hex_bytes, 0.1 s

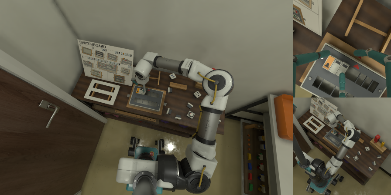R -37 848 422, -5 98 17, 97 9 -22, 64, tips 0 -38 199, 33 19 200, -33 20 200. Base. Camera 953, 0 93 36, 100 0 0

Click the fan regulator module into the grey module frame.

8008117E38007F17F3A23800800800800800800800800800800800800
